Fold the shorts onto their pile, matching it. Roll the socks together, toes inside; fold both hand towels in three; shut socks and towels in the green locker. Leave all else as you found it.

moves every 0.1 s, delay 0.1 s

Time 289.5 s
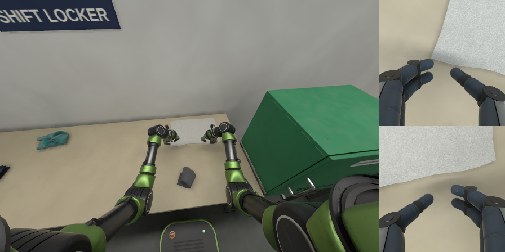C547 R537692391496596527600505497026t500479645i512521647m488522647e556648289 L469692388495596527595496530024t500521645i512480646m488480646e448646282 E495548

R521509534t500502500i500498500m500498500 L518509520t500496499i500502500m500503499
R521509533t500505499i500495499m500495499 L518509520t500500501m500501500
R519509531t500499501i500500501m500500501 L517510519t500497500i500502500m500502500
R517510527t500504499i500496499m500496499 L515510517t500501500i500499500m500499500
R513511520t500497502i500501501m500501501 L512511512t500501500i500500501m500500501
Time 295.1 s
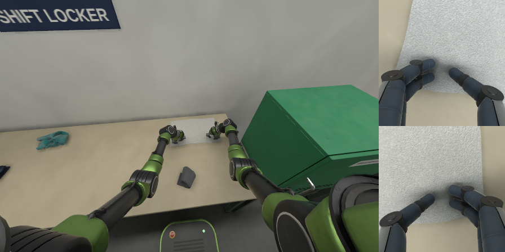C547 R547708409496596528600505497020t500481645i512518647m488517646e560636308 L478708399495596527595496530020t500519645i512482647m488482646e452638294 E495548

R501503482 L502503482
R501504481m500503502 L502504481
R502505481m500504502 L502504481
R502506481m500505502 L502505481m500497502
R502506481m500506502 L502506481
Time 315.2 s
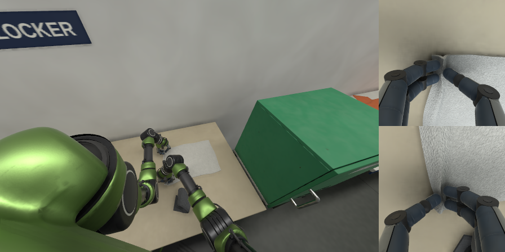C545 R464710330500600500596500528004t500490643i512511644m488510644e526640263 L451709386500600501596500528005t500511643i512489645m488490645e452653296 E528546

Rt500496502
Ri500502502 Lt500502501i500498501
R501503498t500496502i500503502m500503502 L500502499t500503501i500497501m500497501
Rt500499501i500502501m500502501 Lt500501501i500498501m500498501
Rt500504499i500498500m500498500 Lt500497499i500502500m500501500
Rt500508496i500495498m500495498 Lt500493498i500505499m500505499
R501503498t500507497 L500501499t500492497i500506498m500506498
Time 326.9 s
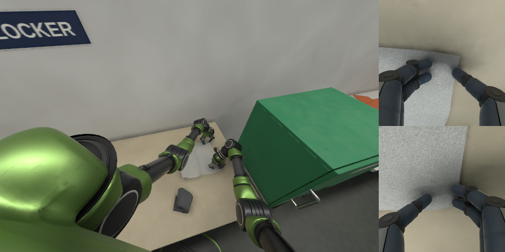C545 R547708354500600500596500527029t500476645i512523647m488523647e559639273 L536708409500600500596500527029t500524645i512477647m488477647e485631327 E528546

R500503499
R501503499 L500500498
R501503499 L500500498
R500504499 L500501498
R500503499m500501500
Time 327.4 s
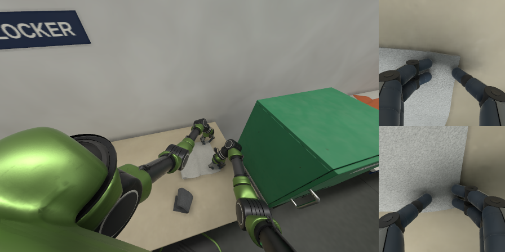C545 R547709354500600500596500527029t500476645i512523646m488522646e559638273 L536709409500600500596500527029t500524645i512477647m488477646e485630328 E528546

hold
R500502498 L500501499
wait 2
L500501498
Rm500502501 Lt500501500
Ri500501501
Lm500499500
Rt500499501
Li500499500
hold
Rt500499500 Lt500501501m500500501
Rt500501500i500500501m500501500 Lt500498500i500502500m500502500
Rt500506498i500496499m500497499 Lt500495499i500504499m500504499
Rt500510497i500493498m500493498 L499502498t500489497i500509498m500508498
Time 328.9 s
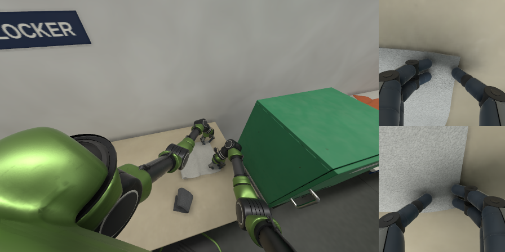C545 R547709354500600500596500527029t500477646i512523647m488523646e559638274 L536709409500600500596500527028t500523645i512477646m488478646e485630328 E528546

Rt500512496i500490497m500491498 Lt500486495i500512497m500511497
R500501498t500511497i500491498m500491498 Lt500489496m500510498
R500501498t500509497i500492498m500492498 Lt500492497i500508498m500508498
Ri500494499 Lt500498500i500504500m500504500
R500501498t500501501i500497500m500498500 L500500499t500501502i500500501m500500501
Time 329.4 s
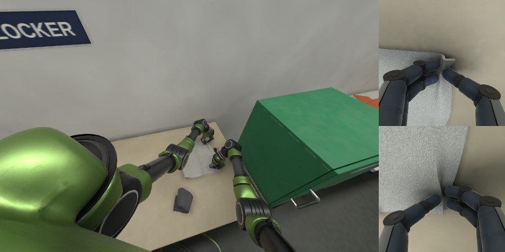C545 R547709354500600500596500527003t500492641i512512644m488512644e559638273 L536709409500600500596500527002t500509641i512490643m488489644e485630328 E528546

R500501499t500498502i500500501m500500501 Lt500503502i500498501m500498501
R500502499t500497502i500502501m500501501 L500501499t500503502i500498501m500498501
Rt500496502m500502502 Lt500503502i500498502m500498502
Rt500496502i500502501 Lt500503502i500497502m500497502
Rt500496502
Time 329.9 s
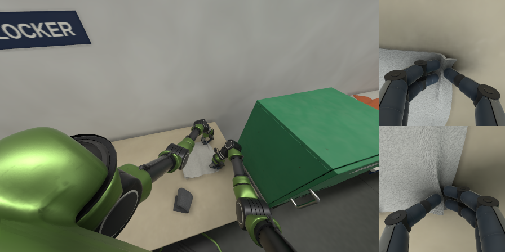C545 R547709354500600500596500527004t500490643i512511644m488512645e559638274 L536709409500600500596500527006t500512644i512489645m488489645e485630329 E528546

Rt500496502i500503502m500503502 Lt500503501i500497501m500497501
R500503498i500502502m500501502
Rt500501500i500500501m500500501 Lt500498499i500501500m500501500
R500503498t500506498i500496499m500496499 Lt500493498i500504499m500504499
R500502498t500509497i500494498m500494498 Lt500488495i500508497m500508497
Rt500508497i500493498m500493498
R500502498t500509496i500493497m500493497 Lt500491496i500507498m500507498
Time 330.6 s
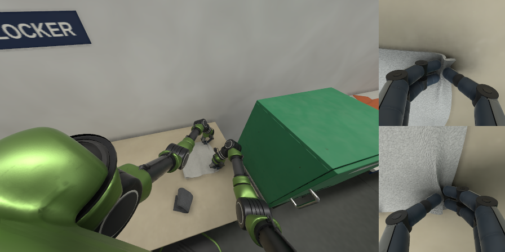C545 R547709354500600500596500527001t500492643i512510645m488510645e559638274 L536710409500600500596500527001t500509643i512491644m488491644e485630329 E528546

Rt500509496i500492497m500492497 L500501498
hold
L500502498
hold
Lm500507498
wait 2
R498497497501500499500 L497496498501500498500
R495492497501500498500 L494490497501500496500
R492487496502500497500 L491485496502500495500
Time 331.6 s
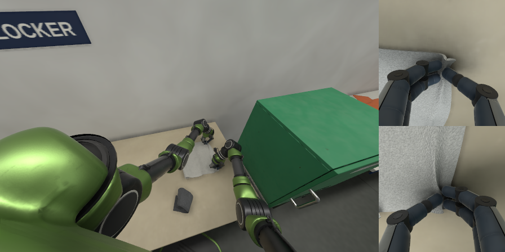C545 R547709354501600501596499527000t500493642i512508644m488508644e558639272 L535709409501600500596499527000t500509643i512492644m488492645e484632327 E528546

R491483496502500497500 L491481496502500495500t500491496
R490482495502500497500 L491481496502500495500
R491481495502500497500 L490482496501500495500
R491483496502500496500 L490483496501500494500
R490484496502500496500 L490484496501500494500
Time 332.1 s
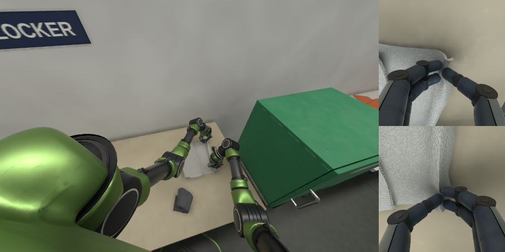C545 R543702353505600504596494526000t500493642i512508644m488508644e556642268 L531701408509600503596491527000t500508643i512492644m488492645e479638321 E528546

R488486496503500496500 L487486496502500493500
R486488495503500495500 L485487495502500492500
R484490494503500494500 L483489494502500491500
R482491493503499494500 L482490494502500491500
R482491494503499494500 L482491494502500491500
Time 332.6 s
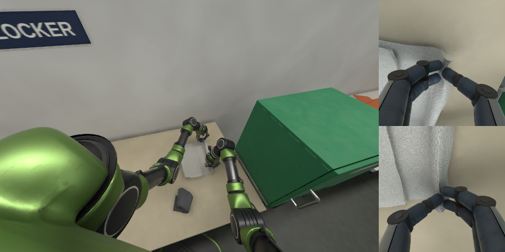C545 R537697351513599508595485526000t500493642i512508644m488508644e552644265 L526696406520598505594479526000t500508643i512492644m488492645e473643315 E528546

R482491494503500494500 L481492494502500491500
R482492494503500494500 L482492494503500491500t500491496i500507498
R482492493503500494500 L481492494503500491500
R482492493503499494500 L482492494503500491500
R482492493503500494500 L482492494502500490500t500490496m500507497
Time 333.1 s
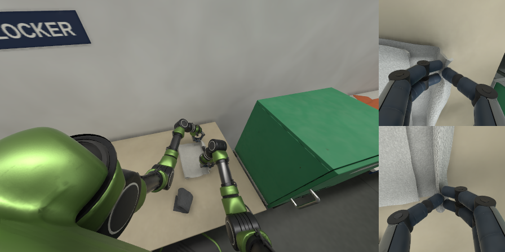C545 R530694349521597512594476526000t500493642i512508644m488508644e548646262 L518693404533594509591466525000t500509643i512493645m488492645e467647310 E528546

R482493494503500494500t500508497 L481493494502500490500
R482495494503500493500 L481495494502500490500
R482498494503500493500 L480498494502500491500i500507497
R481502493503500493500t500508496i500493497m500493497 L480502493502500491500
R480506493502500494500 L480505493503500491500
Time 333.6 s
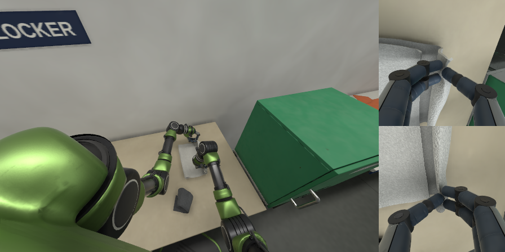C545 R522692347531594516591466525000t500494643i512508645m488508645e544646260 L510692402545588512585453524000t500508643i512493645m488492645e462650305 E528546

R480508493502499493500 L479509493503500490500
R479509493502500493500 L479510494503500490500
R479509493502500493500 L479510494502500490500
R479510493502500493500 L479510493502500490500
R480510493502500493500 L479510493503500490500
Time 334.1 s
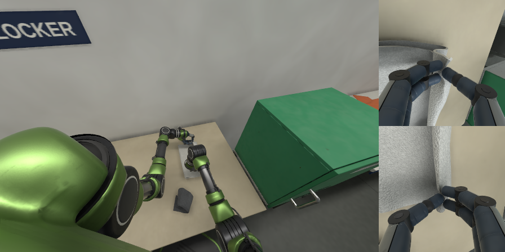C545 R514696345540590519587456524000t500494642i512508645m488508645e539646258 L502696400557580515577441522000t500508643i512493645m488492645e458651302 E528546

R480510493502500493500 L480510493503500490500
R481509493502500494500 L481510494503500491500
R482509494502500495500 L482509494502500492500
R484509494501500496500 L484508495502500494500
R485510495501499497500 L485508495501500495500
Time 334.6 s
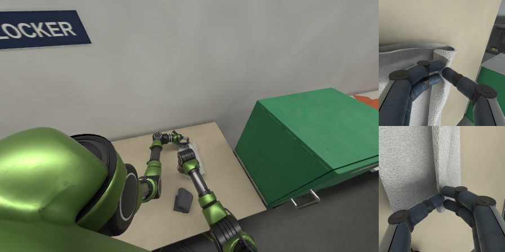C545 R506700343548585521583448523000t500494642i512508645m488508645e534645258 L494700398567572518569430520000t500509643i512493645m488492644e454652301 E528546

R487509495501500497500 L486508495501500495500
R487509495501500497500 L487508495501500495500
R488509495501500497500 L488508496501500496500
R491506496 L491505497501500497500
Rm500492497
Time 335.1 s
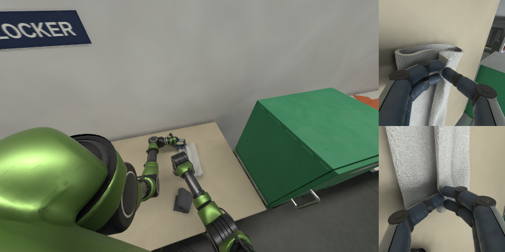C545 R501704341552583522580444522000t500494642i512508645m488508645e531644259 L489704396572567519564426519000t500509643i512493644m488493644e452651302 E528546

R499500498 L499500498
hold
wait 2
L500499499
Rt500507497i500494498m500494498 L500499499500500501500t500491496i500506498m500506498
R500499499500500501500t500504499i500495499m500495499 L500499499499500503500t500493497i500504499m500504499
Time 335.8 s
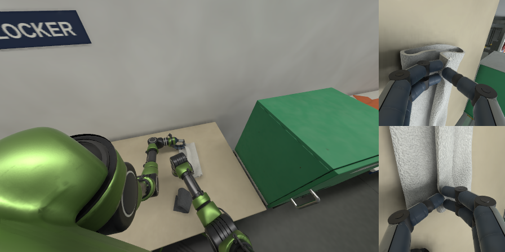C545 R501705341551583522580444522000t500494642i512508645m488508645e531644258 L489704396572567519564425518000t500509643i512493644m488493644e452651302 E528546

R499498499500500502500i500496499m500496499 L499498499498500506500t500494497i500503499
R499497498499500504500t500501499i500498499m500498499 L499498498498501508500t500497499i500501500m500501500
R499497498499500504500t500495501i500503500m500503500 L499497498498501509500t500503501i500495501m500496501
R499497498499500504500t500489502i500508501m500508501 L499497498498500509500t500509502i500491502m500491502
R498497498499500504500 L499497499498500509500t500508502
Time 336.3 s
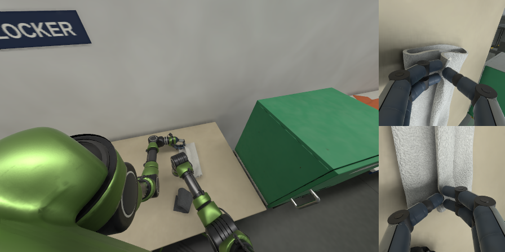C545 R500704341548585521582448523002t500491643i512510645m488509645e532644258 L488704396566573517571432520003t500510644i512490645m488490645e453651301 E528546

R498497498499500505500t500490502i500509501m500509501 L498497499498500509500t500509501i500491501m500491501
R498498498499500505500t500495501i500505501m500505501 L498498499498500509500t500504500i500496500m500496500
R497499498498500507500t500496500i500504500m500505500 L497498498497500511500t500504500i500496500m500496500
R496499498497500509500t500497500i500503500 L497499497497500514500t500503500i500497500m500497500
R496499498496500510500 L496499497496500516500
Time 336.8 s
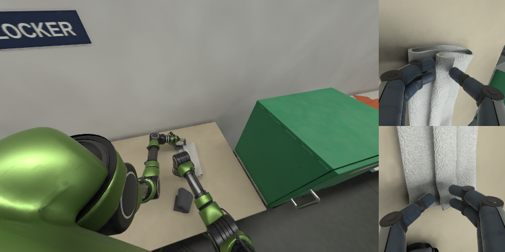C545 R499704341542589519586455524023t500479645i512520647m488520647e533645258 L487703396555582514579443522023t500521646i512481647m488481647e454652300 E528546

R495500497496500511500t500498500i500502500m500502500 L495500497496500516500t500502500i500498500m500498500
R495501497496500511500 L495500498496500516500
R494501497496501512500t500499500i500501500 L494500498496500516500t500501500i500499500m500499500
R495501498496501512500 L495500498496500517500i500499500
R494501498496501512500t500499500i500501500m500501500 L495500497496500517500t500501500i500498500m500499500
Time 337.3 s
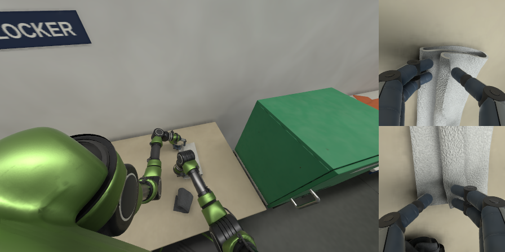C545 R496704340527595514592470526028t500477645i512522647m488522647e536645259 L484704395535593509590464525028t500523646i512478647m488478647e456652300 E528546

R494501498497500511500 L495500497496500517500i500499500
R493501497497500511500 L494500497496500516500i500499500
R492500496497500510500 L491500497497500513500
R490500496497500508500 L489499496498500510500
R489500496497500507500 L486499495498500507500
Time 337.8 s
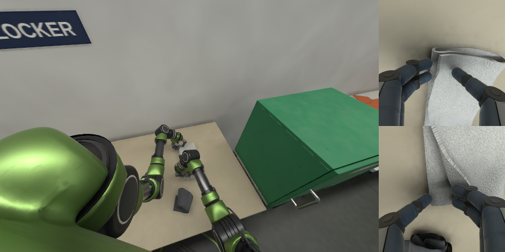C545 R493705339512599509595486526029t500476646i512523647m488523647e537645259 L481705394513599503596487526029t500524646i512477647m488477647e458651301 E528546

R487500496498500506500 L485499495498500506500
R487499496498500506500 L484499495499500506500
R487499496498500506500 L485499495499500506500
R489497495498500506500 L485498494499500506500
R493495494498500506500t500499500i500501500m500501500 L485495494499500506500t500501500i500499500m500499500
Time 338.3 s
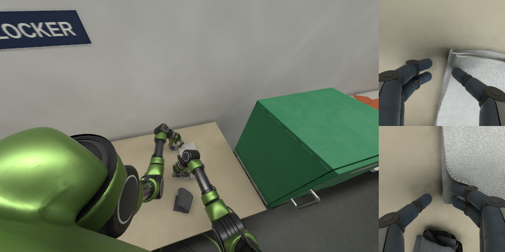C545 R487705338504600505596495527029t500476646i512523647m488523647e537645260 L474705393504600501596496526029t500524646i512477647m488477647e457652301 E528546

R500490493501501504500 L484490494501500505500
R506486492503502503500t500498500i500502500m500502500 L484485493504500504500t500502500i500498500m500498500
R513481491506503502500 L483480493506499503500i500499500
R517478490506503502500i500502500m500502500 L483477492507499502500i500498500m500498500
R520476490506503502500t500499500 L483475492507499502500t500501500i500499500
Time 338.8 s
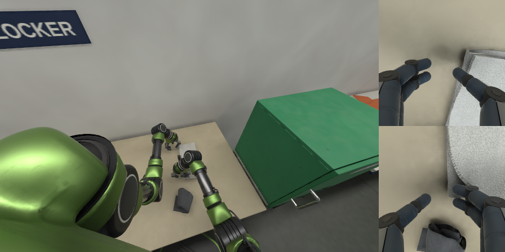C545 R488700335498600508597500525033t500474646i512524647m488525647e540648254 L467700390498600505596501527033t500526646i512476647m488476647e456653296 E528546

R520475490506503502500t500498500i500502500m500502500 L484475492507500502500t500502500i500498500m500498500
R521475491506503502500i500501500m500501500 L484475493507500502500i500499500
R521475490506503502500i500501500m500501500 L484475492507500502500i500498500
R520475490506503502500t500499500i500501500m500501500 L483475492508499502500i500499500
R520475490506503502500t500499500i500502500m500502500 L483475492508499502500t500501500i500498500m500498500
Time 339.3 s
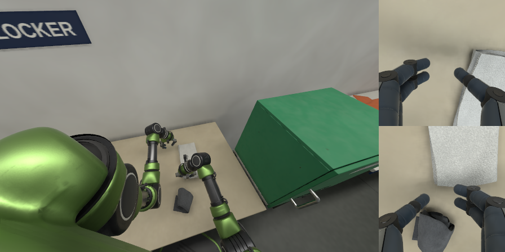C545 R497690332495598517598501520037t500472646i512526647m488526647e546653245 L460690388496599515596500527037t500528646i512473647m488473647e455655290 E528546

R520476490506503502500t500499500 L483475492507499502500
R519477491506503502500 L484476493507500502500
R514484494 L489483494
R508491496
hold
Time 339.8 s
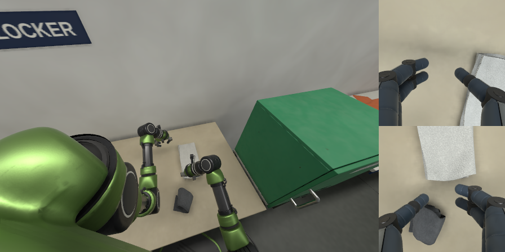C545 R504681329493597525599502517040t500471646i512528647m488528647e549655240 L454681386493597525596500528040t500529646i512472647m488472647e455656287 E528546

hold
hold
B499501500
B497504502
B495509504
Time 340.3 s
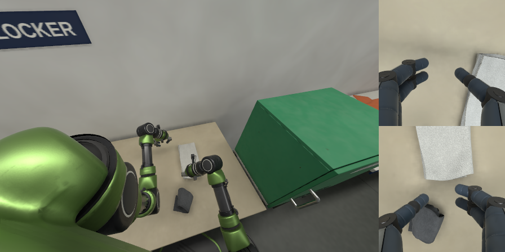C545 R504681329493597525599502517040t500471646i512528647m488528647e548655240 L453681386493597524596500528040t500529646i512472647m488472647e454656287 E528546

B491515506
B488520508
B484525511
L498499499 B482529513
B479534515
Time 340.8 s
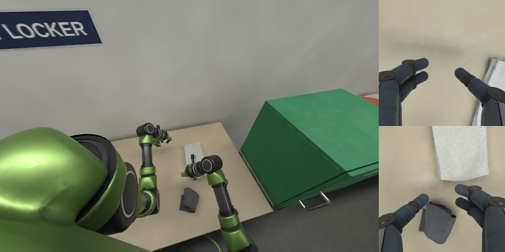C545 R504681329493597525599502517040t500471646i512528647m488528647e546655240 L453681385493597524596500528040t500529646i512472647m488472647e452656286 E528546

B476538516
B473543518
B471546520
B469550522
B467553523
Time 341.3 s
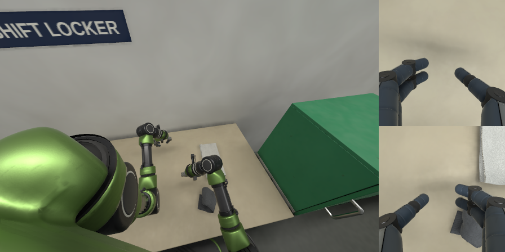C545 R504681329493597525599502517040t500471646i512528647m488528647e545655240 L453681386493597524596500528040t500529646i512472647m488472647e450656286 E528546

B465556524
B463558525
B461560526
B460562527
B459564528
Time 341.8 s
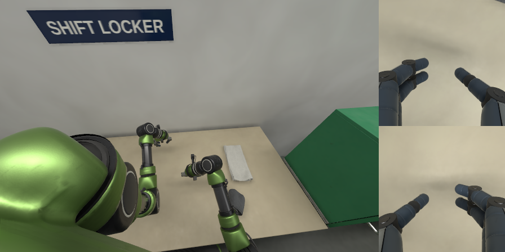C545 R504681329494597525599502517040t500471646i512528647m488528647e544655240 L453681385493597524596500528040t500529646i512472647m488472647e450656286 E528546

B458565528
B458566528
B458566529
B458566529
B458565529
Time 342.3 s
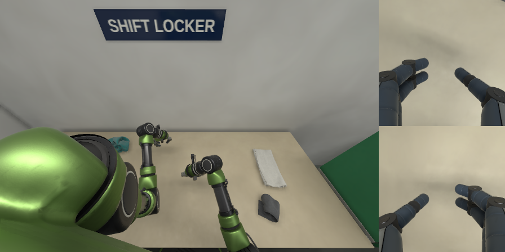C545 R504681329494597525599502517040t500471646i512528647m488528647e545655240 L453681386493597524596500528040t500529646i512472647m488472647e450656286 E528546

B459564528
B459563527
B460562526
B462560526
B464557525
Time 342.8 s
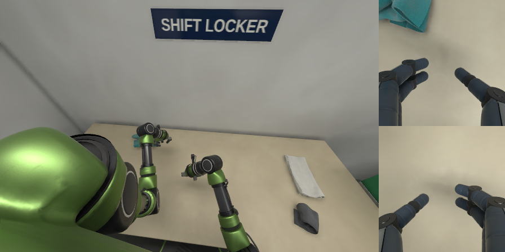C545 R504681329494597525599502517040t500471646i512528647m488528647e545655240 L454681386493597524596500528040t500529646i512472647m488472647e451656286 E528546

B466554524
B467551522
B470548521
B472545519
B475541518
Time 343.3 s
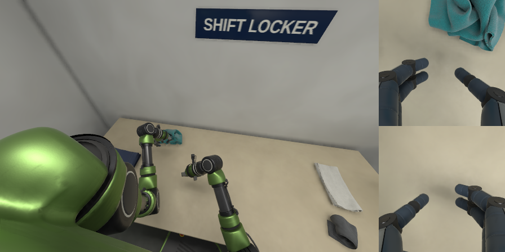C545 R505681329494597525599502517040t500471646i512528647m488528647e547655240 L454681386493597525596500528040t500529646i512472647m488472647e452656286 E528546

B477536516
B480531514
B483527511
B486522509
B490517507
